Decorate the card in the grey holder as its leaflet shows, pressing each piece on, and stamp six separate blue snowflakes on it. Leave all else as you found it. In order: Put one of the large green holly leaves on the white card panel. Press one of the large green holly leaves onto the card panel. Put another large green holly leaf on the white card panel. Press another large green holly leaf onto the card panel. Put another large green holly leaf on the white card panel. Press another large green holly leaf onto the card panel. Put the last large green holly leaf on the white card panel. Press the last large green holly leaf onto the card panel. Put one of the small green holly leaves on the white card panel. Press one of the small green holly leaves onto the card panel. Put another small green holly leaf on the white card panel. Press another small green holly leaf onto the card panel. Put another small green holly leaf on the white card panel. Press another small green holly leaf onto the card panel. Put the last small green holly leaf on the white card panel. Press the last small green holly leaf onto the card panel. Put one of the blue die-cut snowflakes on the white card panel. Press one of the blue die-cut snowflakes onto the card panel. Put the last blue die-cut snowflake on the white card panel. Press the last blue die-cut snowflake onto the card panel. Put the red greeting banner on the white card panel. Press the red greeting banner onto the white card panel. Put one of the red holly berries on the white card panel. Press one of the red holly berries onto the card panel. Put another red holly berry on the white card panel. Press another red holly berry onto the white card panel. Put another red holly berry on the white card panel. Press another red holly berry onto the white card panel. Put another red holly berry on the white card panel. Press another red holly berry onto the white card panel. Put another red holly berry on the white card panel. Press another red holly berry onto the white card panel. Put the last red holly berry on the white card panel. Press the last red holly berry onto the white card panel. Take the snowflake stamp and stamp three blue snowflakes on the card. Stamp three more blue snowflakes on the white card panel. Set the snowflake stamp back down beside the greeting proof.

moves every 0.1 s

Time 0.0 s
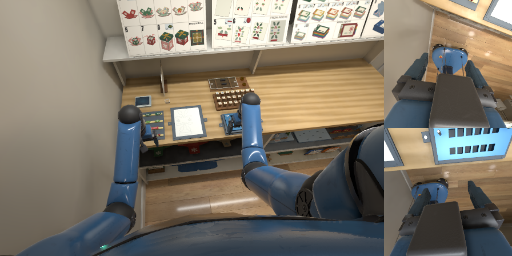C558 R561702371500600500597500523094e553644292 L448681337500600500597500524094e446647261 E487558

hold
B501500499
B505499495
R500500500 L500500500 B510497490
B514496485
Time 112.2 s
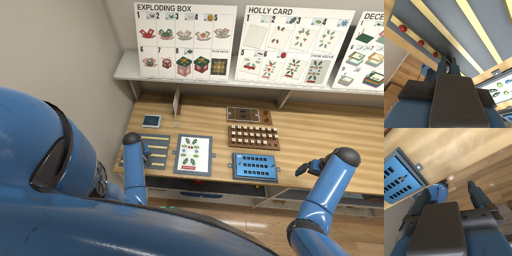C558 R632703309500600500592500462094e579644249 L437725337500600500586500550011e456652260 E523558

L502488500500501500500
L511488505500505500500
L523491510499509500500
L534492516500511500500
L542494519500512500500
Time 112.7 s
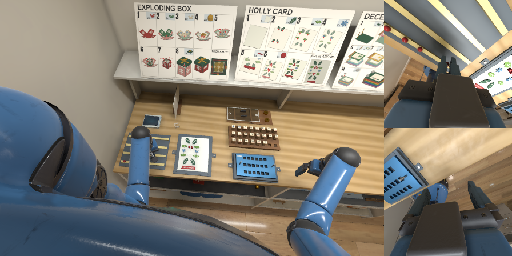C558 R632702309500600500592500462094e580644249 L449720342500600500593500537011e456652262 E523558

L544496520500512500500
L545498520500512500500
L545499520500512499500
L545500520500512499500
L544501520500511499500
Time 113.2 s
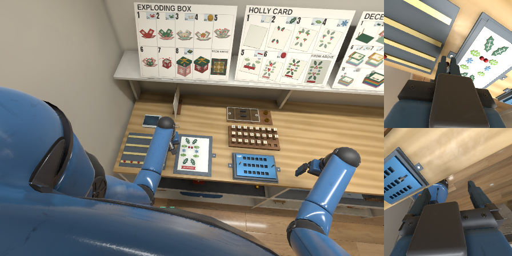C558 R632702309500600500592500462094e579644249 L474719353499600500599501515011e458651274 E523558

L545502520500511499500
L545505521500512500500
L543507519500512500500
L535506516500510499500
L525505511501508499500
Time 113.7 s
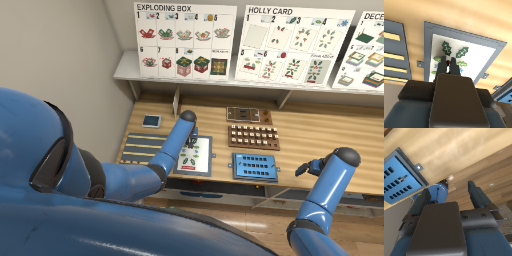C558 R632703309500600500592500462094e579644249 L496722363499600499600501494011e466647290 E523558

L512503505501505499500
L503501501
hold
hold
L499505500
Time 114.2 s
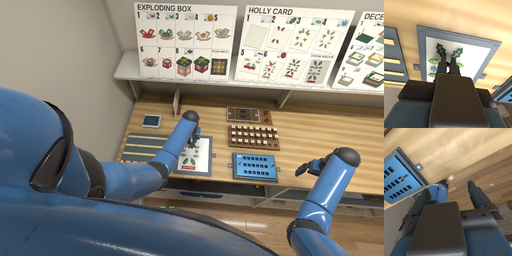C558 R632702309500600500592500462094e580644249 L498723364500600500600500491011e468646293 E523558

L499509501
L500507501
L500504500500499500506
hold
L500500500500500500500
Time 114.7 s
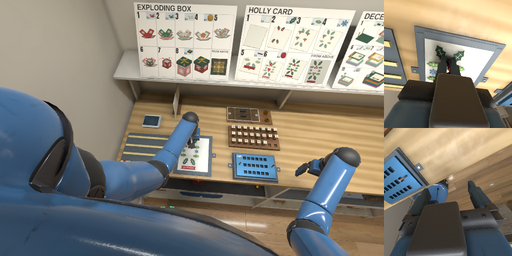C558 R632703309500600500592500462094e579644249 L498726365500600500600500492011e468646293 E523558

hold
hold
hold
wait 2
L500495499
L499492499
